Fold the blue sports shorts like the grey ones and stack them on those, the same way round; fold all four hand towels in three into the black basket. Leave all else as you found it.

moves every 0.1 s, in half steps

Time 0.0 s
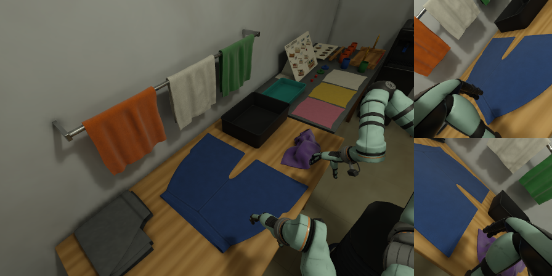C543 R605676383500600500436500577081t513490603i518589604m503590605e661618426 L534668319500600500564500423081t513510603i518411604m503411605e560654234

R502498499 L502496499
hold
R505498497496502499500
R506502493488504499500e504508507
R507506489480506497500e507514512 L504496501
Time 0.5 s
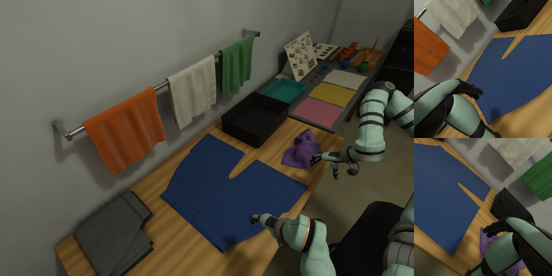C543 R605677381501600494438506578081t513490603i518589604m503590605e661619426 L534668318500600500564500423081t513510603i518411604m503411605e560654234

R508506486474510495500e507516512
R509506480467514493500e510522517
R511506474457518491500e512526518
R510502468449522491500e517532523
R510494461441526489500e519536523
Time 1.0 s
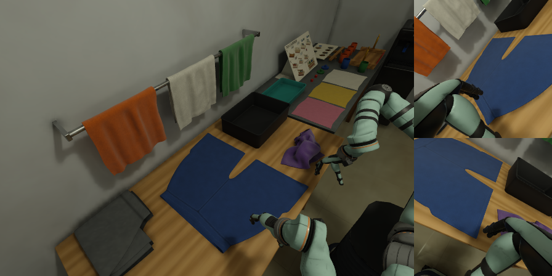C543 R607679373504589455453541578081t513490603i518589604m503590605e664625431 L534668319500600500564500423081t513510603i518411604m503411605e560654234

R507484456433530487500e521540524
R503472455425536485500e527542525
R498456458418544483500e532546527
R492438467412550479500e535550525
R482420481405552476500e537552524
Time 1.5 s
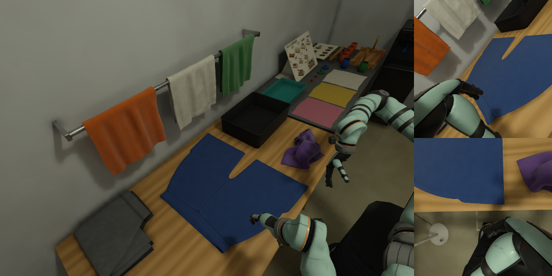C543 R605666360485535407490593536081t513490603i518589604m503590605e671636437 L534668319500600500564500423081t513510603i518411604m503411605e560654234

R471402501397558474500e543554524
R461390529391562468500e548556521
R457384563386562462500e551558517
R454384600380564459500e556558516
R454396639377564456500e557558513
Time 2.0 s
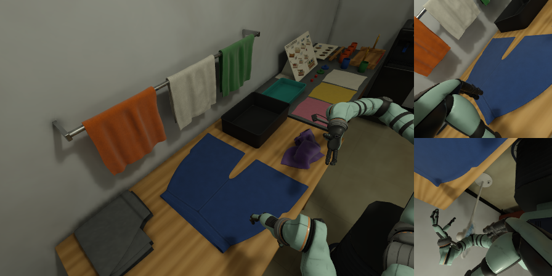C543 R591633378430460441513574434081t513490603i518589604m503590605e685649443 L534668319500600500564500423081t513510603i518411604m503411605e560654234

R461414676371560454500e560556507
R471438701367558455500e559550503
R473458700371558456500e545532501
R470470674380556459500e518508501
R472484648392554462500
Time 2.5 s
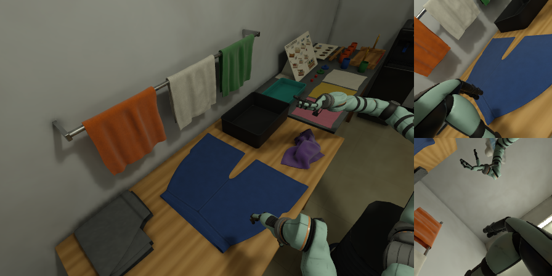C543 R581621432407483533474467409081t513490603i518589604m503590605e697656444 L534668319500600500564500423081t513510603i518411604m503411605e560654234

R484502628397552465500
R497520615399552466500
R514534599403550467500e494484500
R527544581409548468500e494486500
R536550561415546470500
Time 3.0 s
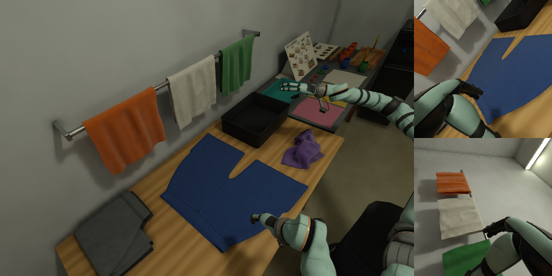C543 R584633460436555553429431486081t513490603i518589604m503590605e697650444 L534668319500600500564500423081t513510603i518411604m503411605e560654234

R545550543423546470500
R553546528429544469500
R556540516437542471500e494480499
R556534506447538472500e494484499
R556528500456534472500e494482499
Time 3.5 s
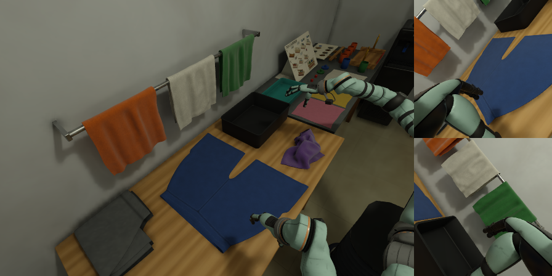C543 R599646465472592526422462550081t513490603i518589604m503590605e698644444 L534668319500600500564500423081t513510603i518411604m503411605e560654234

R555522496463530474500e494482499
R550514492469528477500e494486499
R546508491474524479500e494486499
R539504492480518480500e494488499
R533500494486514484500e494490499
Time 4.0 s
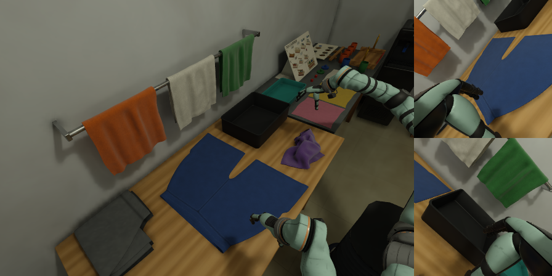C543 R611651463494600505432493573081t513490603i518589604m503590605e698640444 L534668319500600500564500423081t513510603i518411604m503411605e560654234

R526498494491512487500e494492499
R520498495494508492500e496496499
R513498497495504495500e498498500
R509498498e494502500
Re494502500
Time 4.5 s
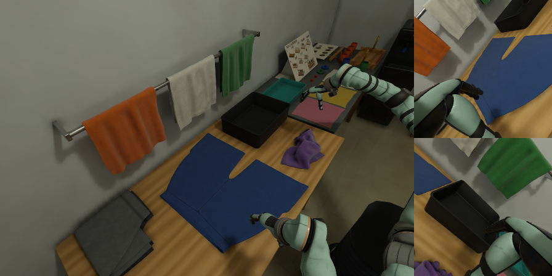C543 R615651462500600500436500577081t513490603i518589604m503590605e698639443 L534668319500600500564500423081t513510603i518411604m503411605e560654234

hold
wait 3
R504496499
R504494499
R504494499
hold
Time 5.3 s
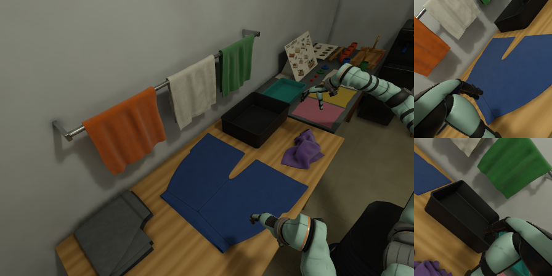C543 R615651462500600500436500576081t513490603i518589604m503590605e698639443 L534668319500600500564500423081t513510603i518411604m503411605e560654234

hold
L503494513t500497501i500503501m500503500
L500490531t500492501i500509501m500509500
L500484549t500488501i500511501m500512500
L498480565t500488500i500512500m500512500
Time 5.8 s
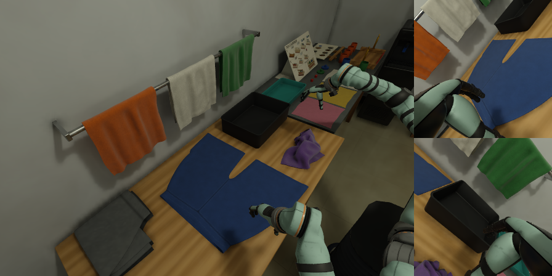C543 R615651462500600500436500577081t513490603i518589604m503590605e698639443 L533666325501600500564499423071t513503605i518420606m504418605e556648238

L497478576t500489500i500510500m500511500
L497476582i500504500m500503500
L499474582t500498500m500501500
L499474584t500496500i500502500m500502500
L497476584t500486499i500509500m500506500
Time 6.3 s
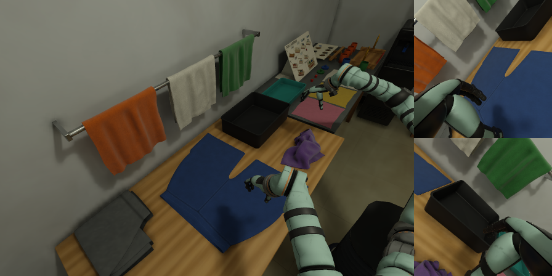C543 R615651462500600500436500577081t513490603i518589604m503590605e698639443 L532660350501600499564499423051t513491605i518429606m504428605e551624256

L497476584t500499500i500500499m500501500
L497476584t500503500i500499500m500501500
L497476584m500499500
L497476582e510464589
L497476582e510474589
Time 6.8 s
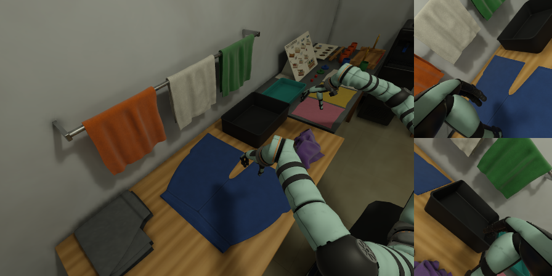C543 R616651462500600500436500577081t513490603i518589604m503590605e698639443 L530654374501600499564499423050t513492605i518429606m504429605e554607279

L498478578e511482585
L498478572e509494579
L498484555501500502500e497514561
L499488537e481534543
L498492516e482528520
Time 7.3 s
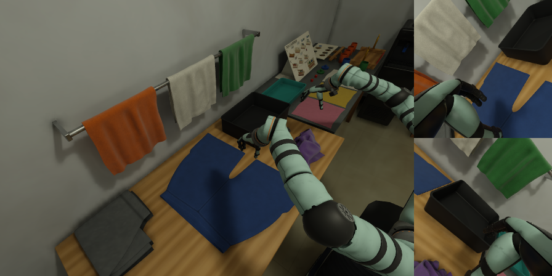C543 R616651462500600500436500577081t513490603i518589604m503590605e698639443 L529651390500600499564499423050t513492605i518429606m504429605e554608297

L500496502
hold
hold
hold
hold
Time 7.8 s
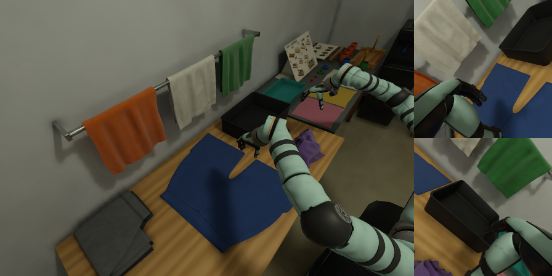C543 R616651462500600500436500576081t513490603i518589604m503590605e699638443 L529651390500600500564500423050t513492605i518429606m504429605e553609297

L503496497
L503494497
hold
hold
hold
R500502498 L500502498
